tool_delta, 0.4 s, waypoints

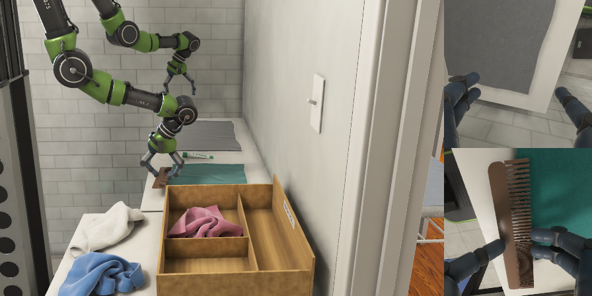R -182 566 1360, 0 100 0, 100 0 -2, 29, tips 0 -23 129, 12 23 131, -12 22 131. L -184 438 2049, 12 99 2, -98 12 -14, 100, tips 0 59 146, 12 -58 147, -12 -58 147. Base. Camera 602, 0 32 95, 100 -1 0

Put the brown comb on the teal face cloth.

R521528493500501530485t500504499i500497500m500497500 L551494530510497479466t500482500i500518500m500518500 B500500500
